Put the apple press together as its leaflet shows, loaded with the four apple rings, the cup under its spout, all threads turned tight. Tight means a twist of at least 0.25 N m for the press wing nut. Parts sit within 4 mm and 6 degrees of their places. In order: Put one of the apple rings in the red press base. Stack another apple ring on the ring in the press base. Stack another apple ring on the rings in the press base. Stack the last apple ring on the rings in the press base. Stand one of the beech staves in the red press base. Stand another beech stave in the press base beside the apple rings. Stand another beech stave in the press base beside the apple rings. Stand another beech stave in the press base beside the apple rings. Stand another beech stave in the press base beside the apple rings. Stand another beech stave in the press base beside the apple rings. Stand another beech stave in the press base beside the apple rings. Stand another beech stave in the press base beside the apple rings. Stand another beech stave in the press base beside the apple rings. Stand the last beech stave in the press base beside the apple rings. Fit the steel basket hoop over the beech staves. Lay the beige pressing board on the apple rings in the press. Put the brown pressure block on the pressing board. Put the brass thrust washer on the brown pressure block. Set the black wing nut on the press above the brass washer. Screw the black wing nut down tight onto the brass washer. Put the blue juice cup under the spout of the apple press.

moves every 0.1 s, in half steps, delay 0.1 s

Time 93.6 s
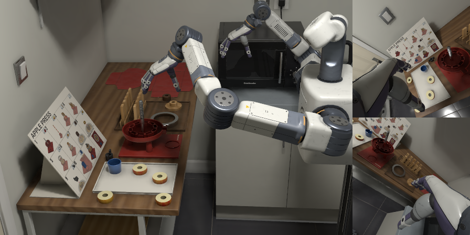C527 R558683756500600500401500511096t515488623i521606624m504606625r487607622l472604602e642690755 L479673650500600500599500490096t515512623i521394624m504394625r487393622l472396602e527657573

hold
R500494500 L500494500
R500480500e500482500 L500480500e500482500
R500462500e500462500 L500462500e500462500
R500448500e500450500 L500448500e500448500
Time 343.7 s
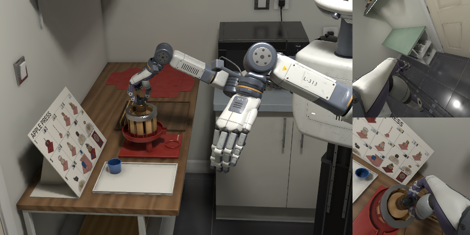C527 R454705698500600500401500514027t503525622i522567625m507567626r490543556l478542551e553691691 L524643487500600500559500581096t515512623i521394624m504394625r487393622l472396602e614627490

Rt509494501i501508500m499510499r501497505l501498506
Rt507499501i501501500m499503500r500499506l501500504
Ri501498500m500499500l501500502
Rt502501501r500500504l500500502
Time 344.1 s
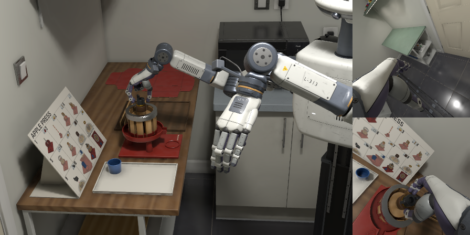C527 R454705697500600500401500514045t513517624i523576625m506577625r490540562l478540556e553691691 L524643487500600500559500581096t515512623i521394624m504394625r487393622l472396602e614627490

Rr500500502
Rr500500502
R500490500t501500500l500500502
R500472500r500500501
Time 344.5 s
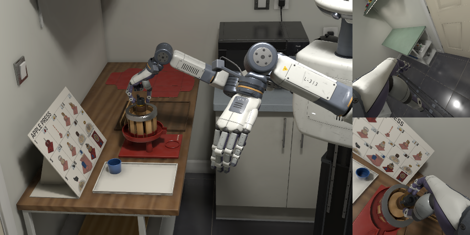C527 R454705697500600500401500514043t514518625i524576625m506576625r490540565l478540558e553691691 L524643487500600500559500581096t515512623i521394624m504394625r487393622l472396602e614627490

R500456500r500500501
R500446500t500499500i500501500m500501500l501499501
R498452497500502500500t500488500i500512500m500512500
R494464492498504501500
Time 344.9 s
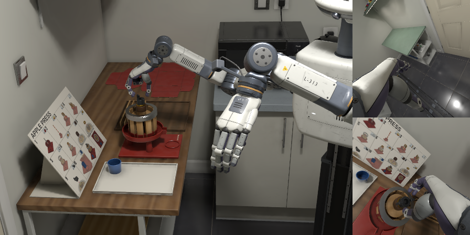C527 R454696697500600500401500514048t515516625i524578626m506578625r490540566l479539560e550687692 L525643487500600500559500581096t515512623i521394624m504394625r487393622l472396602e614627490

R484488477494508502500
R475516458491512502500
R465538438488518504500
R458552426485522507500
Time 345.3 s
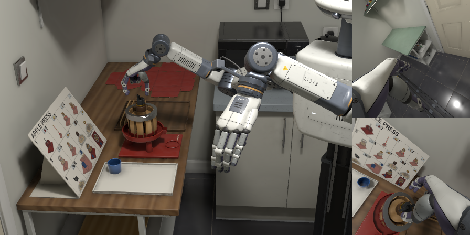C527 R450697690498600495403499522067t515506624i524587625m506588625r490540566l479539560e547689690 L525643487500600500559500581096t515512623i521394624m504394625r487393622l472396602e614627490

R456558420483524508500
R455562419483526508500
R454562417483526508500e480530467
R454560417482526509500e477528467
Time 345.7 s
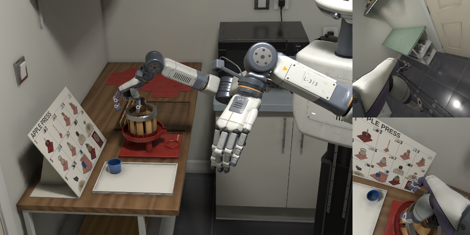C527 R441709674491598485408498539067t515506624i524587625m506588625r490540566l479539560e543695684 L524643487500600500559500581096t515512623i521394624m504394625r487393622l472396602e614627490

R455562419483524508500
R457566422482524506500
R461576429485522507500
R468586442486518505500
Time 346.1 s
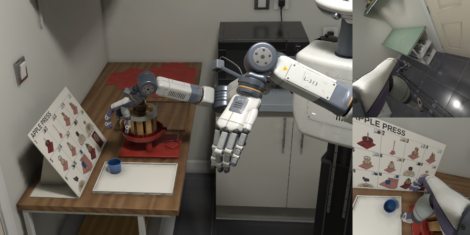C527 R432722658484596476415499553067t515506624i524587625m506588625r490540566l479539560e538701676 L524643487500600500559500581096t515512623i521394624m504394625r487393622l472396602e614627490

R477594457491512505500
R488590474494508502500
R495574486
R499552496e508512491
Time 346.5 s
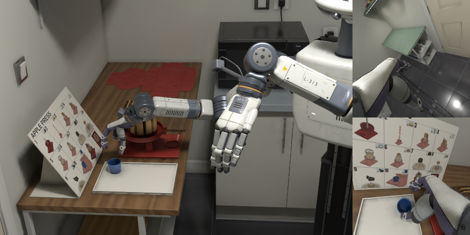C527 R429739652481594472419501559067t515506624i524587625m506588625r490540566l479539560e538708669 L524643487500600500559500581096t515512623i521394624m504394625r487393622l472396602e614627490

R500530500e506504498
Re503500500
hold
R500500500 L500500500
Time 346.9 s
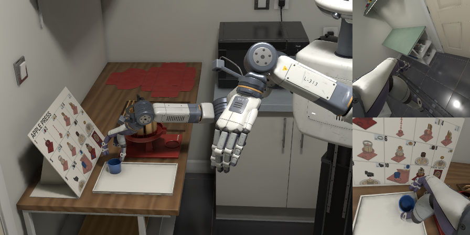C527 R429743652480594473419500559067t515506624i524587625m506588625r490540566l479539560e539708669 L524643487500600500559500581096t515512623i521394624m504394625r487393622l472396602e614627490

hold
R500504500
R500514500
R499528498
R499540498
R500542500
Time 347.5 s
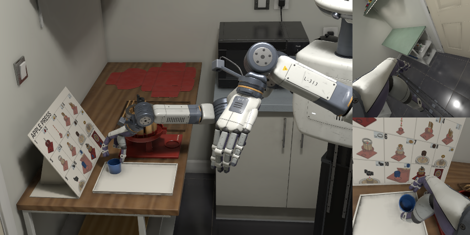C527 R428746652481594472419500559067t515506624i524587625m506588625r490540566l479539560e539709667 L525643487500600500559500581096t515512623i521394624m504394625r487393622l472396602e614627490

R501534502
R500524500
R500514500
hold
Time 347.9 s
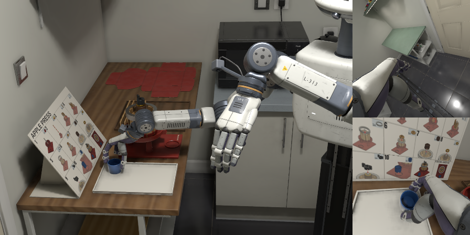C527 R428752652481594473419500559067t515506624i524587625m506588625r490540566l479539560e540711666 L524643487500600500559500581096t515512623i521394624m504394625r487393622l472396602e614627490

hold
Rt500505500i500495500m500495500
hold
Rt500505500i500495500m500495500
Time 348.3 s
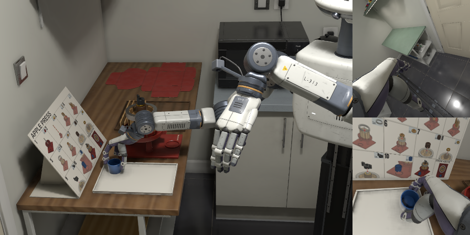C527 R428753652480594473419500559063t515508624i524585625m506585625r490540566l479539560e540711666 L524643487500600500559500581096t515512623i521394624m504394625r487393622l472396602e614627490

Rt500504500i500495500m500495500
Rt500504500i500495500m500495500
Rt500504500i500495500m500495500
Rt500504500i500495500m500495500
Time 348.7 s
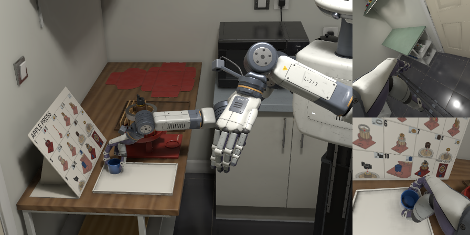C527 R428753652480594473419500559051t515513624i524579625m506579625r490540566l479539560e540711666 L524643487500600500559500581096t515512623i521394624m504394625r487393622l472396602e614627490

Rt500499500i500499500m500501500
Rt500505500i500498500m500499500r500500499l500500499
Rt501511499i499496499m500496499r500500497l500500498
Rt501516498i499494499m500493499l501500497
Rt501514498r500500497
Rt501515498i500492499m500492499r500500497l501501497
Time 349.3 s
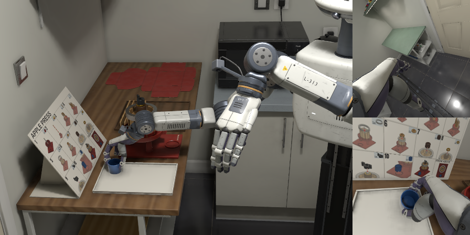C527 R428753652480594473419500559048t515515624i524577625m506578625r490540563l479539557e540711666 L524643487500600500559500581096t515512623i521394624m504394625r487393622l472396602e614627490

Rr500500497
Rt500515498r500500497l500500498
Ri499492499r500500497l500500498
R500486500
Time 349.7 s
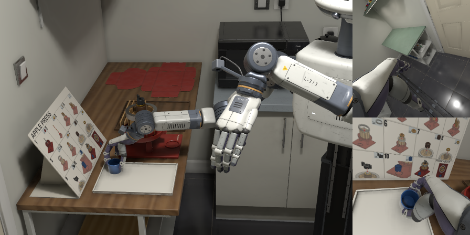C527 R428753652480594473419500559048t515515624i524577625m507578625r490540560l479539554e540711666 L524643487500600500559500581096t515512623i521394624m504394625r487393622l472396602e614627490

R500466500r500501497l500501498
R501436502500502503500
R504410502e493478523
R510394507500504500500t501515498r500501499l500501499
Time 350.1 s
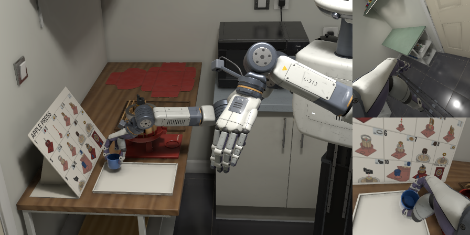C527 R429742652479594473420500560048t515515624i524577625m507578626r490541557l479540552e540709668 L524643487500600500559500581096t515512623i521394624m504394625r487393622l472396602e614627490

R520388513500506500500
R533394520499510498500
R542398528500514500500t502515498m499492498r499501499l500501499
R554406537502520499500
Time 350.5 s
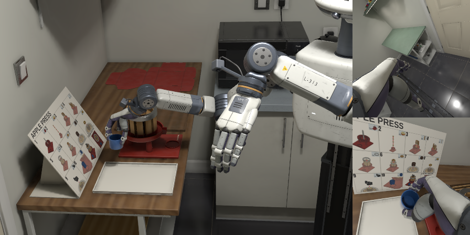C527 R434721655477594474424500564048t515515624i524577625m506578626r490541557l478541551e540705673 L524643487500600500559500581096t515512623i521394624m504394625r487393622l472396602e614627490

R567418544502524499500e524494522
R577434551499528498500e534498522
R587446557499530498500
R591462559499532498500
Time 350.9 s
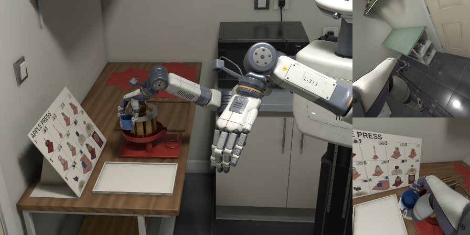C527 R448707665473594478436500577047t516515625i524577625m506577625r490542556l478542551e546705677 L524643487500600500559500581096t515512623i521394624m504394625r487393622l472396602e614627490

R593470562500534497500
R594482564500534497500e557514509
R596490562502534499500e562514508
R596502562500534500500e570518502
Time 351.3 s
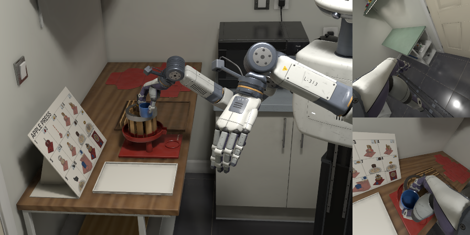C527 R466703677469594485455500589047t516515625i524577625m506577625r490542556l478542551e557708678 L524643487500600500559500581096t515512623i521394624m504394625r487393622l472396602e614627490

R596516562499534498500t500515498r500501500e575522495
R588538558499532498500e582524485
R579560553500530497500e591528478
R564578544502524499500
